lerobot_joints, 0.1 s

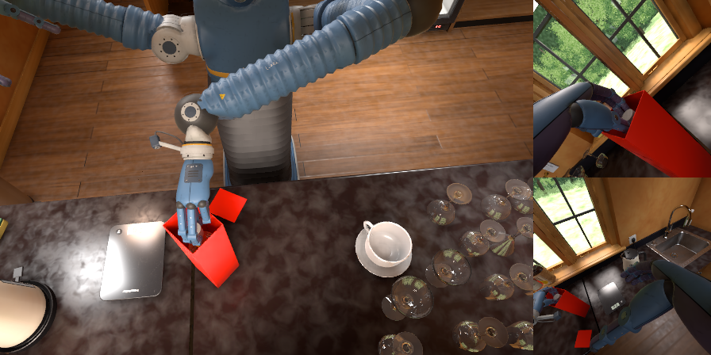R joints 23 113 36 114 -69 82 -72, 491 -407 530, 42 61 -67, 63 -73 -26, 116, tips 15 -27 139, 23 111 142, 6 111 142, -11 111 137. L joints 140 15 -111 101 64 -66 93, 772 -133 280, 40 -3 -92, -91 7 -40, 37, tips 15 -18 146, 24 -71 143, 6 -69 142, -9 -36 58. Torso joints 232. Camera 1055 21 956, -50 0 -87, 8 100 -4
{"right_j1.pos": 23.2, "right_j2.pos": 112.9, "right_j3.pos": 35.9, "right_j4.pos": 114.4, "right_j5.pos": -69.2, "right_j6.pos": 82.4, "right_j7.pos": -72.4, "right_grip.pos": 100, "right_thumb_x.pos": 15.0, "right_thumb_y.pos": -27.0, "right_thumb_z.pos": 138.7, "right_index_x.pos": 23.0, "right_index_y.pos": 110.7, "right_index_z.pos": 142.2, "right_middle_x.pos": 6.1, "right_middle_y.pos": 110.9, "right_middle_z.pos": 142.1, "right_ring_x.pos": -10.6, "right_ring_y.pos": 111.5, "right_ring_z.pos": 137.5, "left_j1.pos": 139.5, "left_j2.pos": 14.7, "left_j3.pos": -110.8, "left_j4.pos": 101.0, "left_j5.pos": 64.3, "left_j6.pos": -65.9, "left_j7.pos": 92.7, "left_grip.pos": 32, "left_thumb_x.pos": 15.1, "left_thumb_y.pos": -18.1, "left_thumb_z.pos": 145.9, "left_index_x.pos": 23.5, "left_index_y.pos": -71.1, "left_index_z.pos": 142.6, "left_middle_x.pos": 6.3, "left_middle_y.pos": -68.9, "left_middle_z.pos": 142.5, "left_ring_x.pos": -8.8, "left_ring_y.pos": -36.0, "left_ring_z.pos": 57.6, "t1.pos": 232.0}

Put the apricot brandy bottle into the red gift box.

{"right_j1.pos": 23.2, "right_j2.pos": 112.9, "right_j3.pos": 35.9, "right_j4.pos": 114.5, "right_j5.pos": -69.2, "right_j6.pos": 82.4, "right_j7.pos": -72.4, "right_grip.pos": 100, "right_thumb_x.pos": 15.0, "right_thumb_y.pos": -27.0, "right_thumb_z.pos": 138.7, "right_index_x.pos": 23.1, "right_index_y.pos": 110.7, "right_index_z.pos": 142.2, "right_middle_x.pos": 6.1, "right_middle_y.pos": 110.9, "right_middle_z.pos": 142.1, "right_ring_x.pos": -10.6, "right_ring_y.pos": 111.5, "right_ring_z.pos": 137.5, "left_j1.pos": 141.1, "left_j2.pos": 14.8, "left_j3.pos": -109.8, "left_j4.pos": 99.3, "left_j5.pos": 67.1, "left_j6.pos": -65.9, "left_j7.pos": 89.9, "left_grip.pos": 31, "left_thumb_x.pos": 15.0, "left_thumb_y.pos": -18.1, "left_thumb_z.pos": 145.8, "left_index_x.pos": 23.5, "left_index_y.pos": -70.6, "left_index_z.pos": 142.5, "left_middle_x.pos": 6.3, "left_middle_y.pos": -69.2, "left_middle_z.pos": 141.9, "left_ring_x.pos": -8.8, "left_ring_y.pos": -36.1, "left_ring_z.pos": 57.6, "t1.pos": 232.6}
